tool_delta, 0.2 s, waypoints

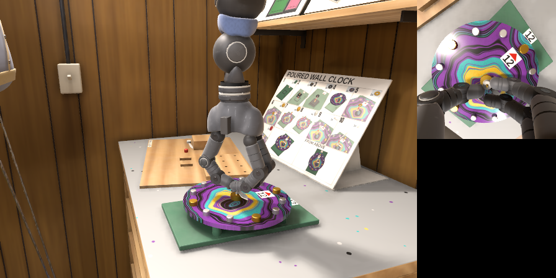R 54 269 604, 3 100 -1, 89 -3 -46, 3, tips 0 -15 159, 15 15 161, -15 6 159. Camera 337, 0 27 96, 100 0 0

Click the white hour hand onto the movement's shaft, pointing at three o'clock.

R498500504500500500497t500503498i500494497m500500500
